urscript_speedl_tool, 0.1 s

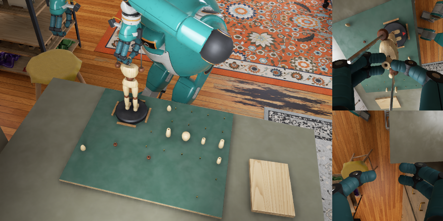R -358 734 1044, 0 100 -1, -21 -1 -98, 35, tips 0 -27 129, 12 26 131, -12 25 131. L -92 704 847, -7 99 -11, 53 13 84, 8, tips 0 13 129, 12 -11 130, -12 -12 130. Base. Camera 990, 4 75 66, 100 -5 0

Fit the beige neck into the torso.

speedl(in_tool([0.000, 0.000, 0.000, 0.00, 0.00, 0.00]), a=5) # right
rq_move(184) # right
set_thumb([0.000, 0.000, 0.000]) # right
set_index([0.000, 0.000, 0.000]) # right
set_middle([0.000, 0.000, 0.000]) # right
speedl(in_tool([0.000, 0.006, 0.024, 0.08, 0.02, 0.00]), a=5) # left
rq_move(255) # left
set_thumb([0.000, 0.000, 0.000]) # left
set_index([0.000, 0.000, 0.000]) # left
set_middle([0.000, 0.000, 0.000]) # left
set_base([0.000, 0.000, 0.00])
